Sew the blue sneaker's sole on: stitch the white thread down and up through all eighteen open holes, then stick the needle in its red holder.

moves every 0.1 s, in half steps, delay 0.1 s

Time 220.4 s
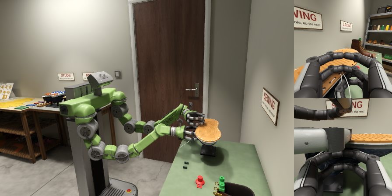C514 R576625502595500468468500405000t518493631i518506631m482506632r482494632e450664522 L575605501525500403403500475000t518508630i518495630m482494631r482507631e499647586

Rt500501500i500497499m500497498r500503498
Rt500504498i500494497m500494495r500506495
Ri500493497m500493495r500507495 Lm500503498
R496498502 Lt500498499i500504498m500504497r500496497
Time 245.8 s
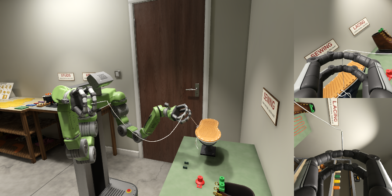C514 R453544406572499431498400499000t518493630i518506631m482506630r482494630e406621465 L556584496564480426439546435000t518507631i518495630m482494631r482506631e479655576

R579554600533488472500 L512412583443508533500
R579554600534488473500 L514412588450504525500
R579552600533488476500 L513412591456500520500
R579554600533488476500 L507406587463500515500
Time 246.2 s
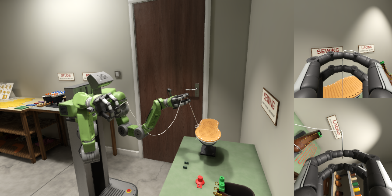C514 R473558430578500437477407472000t518493630i518506631m482506630r482494630e418634479 L560563516567464435430498429000t518507631i518495630m482494631r482506631e483650580

R576554599535488475500 L499402580470502512500
R576554599535488475500 L490398569481500507500
R576554599535490475500 L485400558
R578554598536490477500 L481410546498500501500
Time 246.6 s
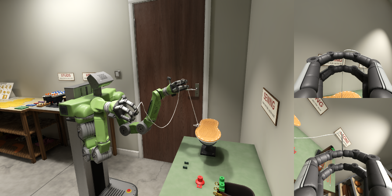C514 R489570451582499443463423447000t518493630i518506631m482506630r482494630e428646495 L558541531569459440430483431000t518507631i518495630m482494631r482506631e488637583

R580554598535488480500 L483420539
R578554598535488480500 L484428532
R578554598537488479500 L483434530
R578554598537488479500 L483436530
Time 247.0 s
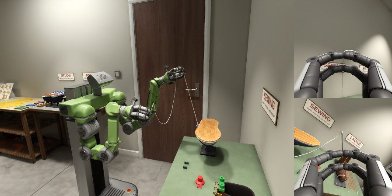C514 R505580470586500449458444429000t518493630i518506631m482506630r482494630e432655510 L556527537569459440430483431000t518507631i518495630m482494631r482506631e491624586

R576554599535490480500e501522530 L486438531e532454503
R578554598537490481500 L485438529
R577554597537490481500 L485438529
R574554594536490482500 L484440527
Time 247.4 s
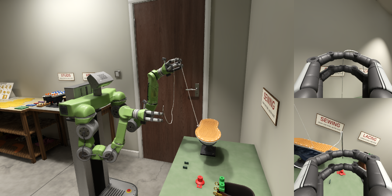C514 R524594494590500456458476413000t518493630i518506631m482506630r482494630e432662521 L553512544569459440430483431000t518507631i518495630m482494631r482506631e495613587

R569550589535490484500 L484444527
R555538572527490487500 L487450524
R537526547520492491500 L489456518
R517514523 L489464514
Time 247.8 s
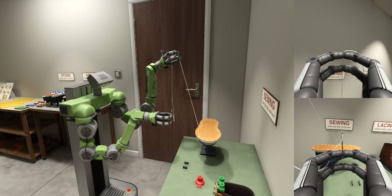C514 R537603509592500462462498408000t518493630i518506631m482506630r482494630e434665527 L551502549569460440430483431000t518507631i518495630m482494631r482506631e496603591

L485472511
L483480510
hold
R495496503
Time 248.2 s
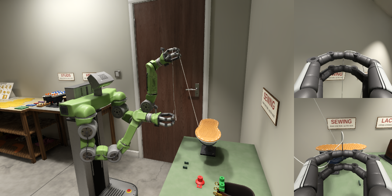C514 R538603510593500462462500407000t518493630i518506631m482506630r482494630e434665527 L551500549569460440430483431000t518507631i518495630m482495631r482506631e496601591

hold
hold
hold
R495496503
